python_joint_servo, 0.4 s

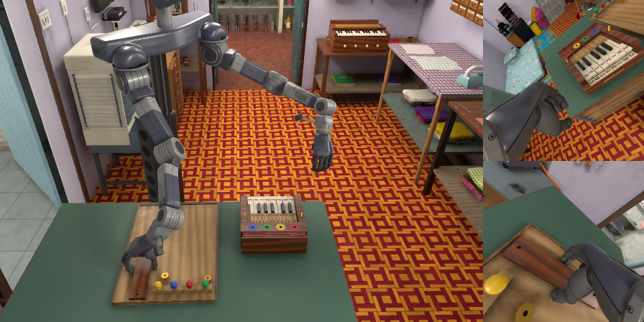R joints 11 45 45 39 -68 -83 104, 441 -518 847, 0 0 -100, -71 -70 0, 64, tips 15 7 125, 23 86 125, 6 86 125, -10 41 66, -22 39 60. L joints 27 67 -62 41 78 -69 -44, 647 198 991, -13 5 -99, -64 76 12, 20, tips 15 -29 124, 21 -64 125, 4 -64 126, -12 -65 122, -28 -67 109. Torso joints 709. Base. Camera 1282 -954 1890, -55 62 -56, 75 67 0
right.servo_j([0.193, 0.793, 0.794, 0.679, -1.194, -1.456, 1.812])
right.gripper.move(0.064)
right.move_thumb(0.015, 0.007, 0.125)
right.move_index(0.023, 0.086, 0.125)
right.move_middle(0.006, 0.086, 0.125)
right.move_ring(-0.010, 0.041, 0.066)
right.move_little(-0.022, 0.039, 0.060)
left.servo_j([0.464, 1.169, -1.090, 0.716, 1.364, -1.207, -0.769])
left.gripper.move(0.020)
left.move_thumb(0.015, -0.029, 0.124)
left.move_index(0.021, -0.064, 0.125)
left.move_middle(0.004, -0.064, 0.126)
left.move_ring(-0.012, -0.065, 0.122)
left.move_little(-0.028, -0.067, 0.109)
torso.move(0.709)
base.move(0.000, 0.000, 0.000)

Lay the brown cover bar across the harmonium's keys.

right.gripper.move(0.050)
right.move_thumb(0.015, 0.014, 0.125)
right.move_index(0.023, 0.076, 0.125)
right.move_middle(0.006, 0.078, 0.125)
right.move_little(-0.021, 0.039, 0.059)
left.servo_j([0.463, 1.169, -1.090, 0.715, 1.365, -1.207, -0.769])
left.move_thumb(0.015, -0.030, 0.125)
left.move_middle(0.004, -0.065, 0.125)
